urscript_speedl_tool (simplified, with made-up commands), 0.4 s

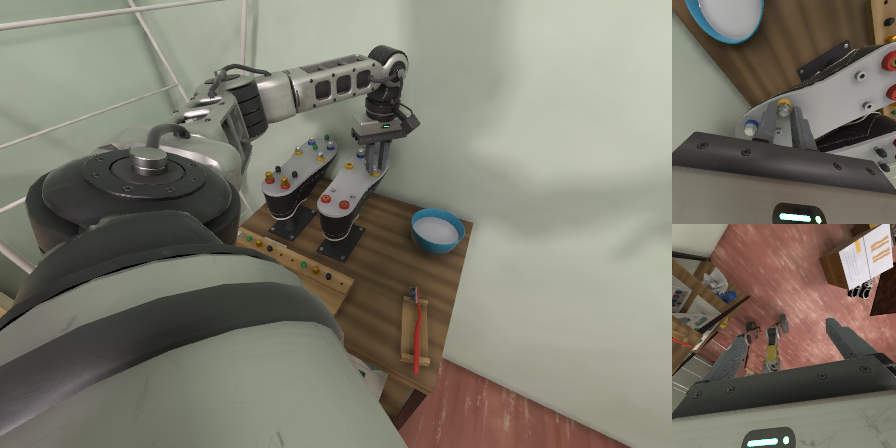R 431 267 -131, 0 100 0, 53 0 -85, 110. L 93 352 561, 0 100 0, -95 1 -32, 20. Base. Head 58 44. Camera 530, 0 70 72, 100 0 0

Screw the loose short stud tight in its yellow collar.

right: speedl(in_tool([0.000, 0.000, 0.000, 0.00, 0.00, 0.00]), a=5)
right: rq_move(0)
left: speedl(in_tool([0.000, 0.000, 0.000, 0.00, 0.00, -0.02]), a=5)
left: rq_move(254)
set_base([0.000, 0.000, 0.000])
set_head([0.00, 0.00])
